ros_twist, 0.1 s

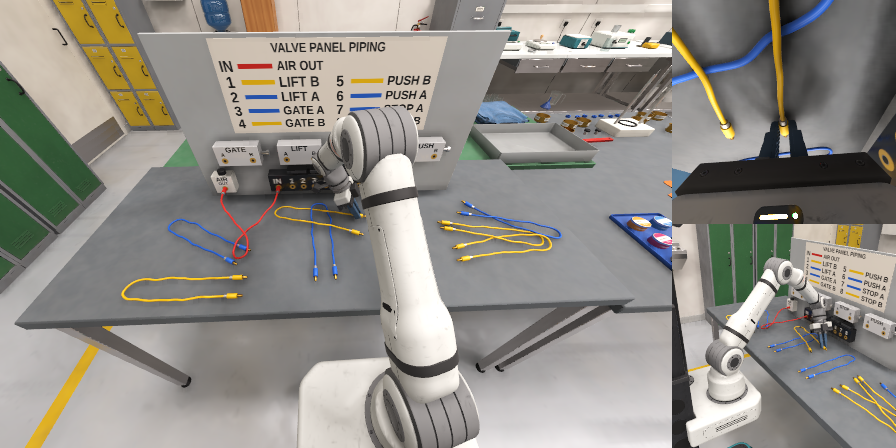R 613 34 18, -10 -46 -88, 98 -22 0, 12. Base. Head -3 46. Camera 4 145 597, 70 -4 -72, -6 -100 0

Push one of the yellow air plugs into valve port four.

twist: {linear: {x: 0.007, y: 0.005, z: 0.093}, angular: {x: -0.04, y: 0.01, z: 0.83}}
gripper: {position: 0.000}
cmd_vel: {linear: {x: 0.000, y: 0.000}, angular: {z: 0.00}}
head: {pan: 0.00, tilt: 0.00}
